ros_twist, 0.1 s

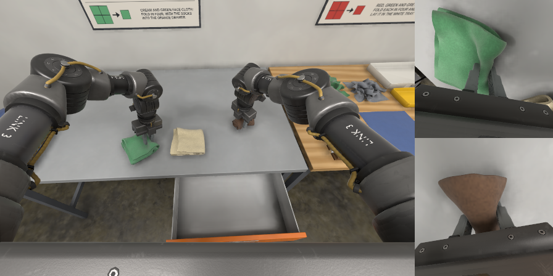R 683 -165 839, 14 -7 -99, -79 -61 -7, 40. L 569 265 843, -15 20 -97, 61 -76 -25, 18. Base. Head 0 54. Camera 123 0 1486, 58 0 -81, 0 -100 0

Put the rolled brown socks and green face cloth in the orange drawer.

right_twist: {linear: {x: 0.000, y: 0.000, z: 0.000}, angular: {x: 0.00, y: 0.00, z: 0.00}}
right_gripper: {position: 0.038}
left_twist: {linear: {x: 0.000, y: 0.000, z: 0.000}, angular: {x: 0.00, y: 0.00, z: 0.00}}
left_gripper: {position: 0.009}
cmd_vel: {linear: {x: 0.000, y: 0.000}, angular: {z: 0.00}}
head: {pan: 0.00, tilt: 0.00}
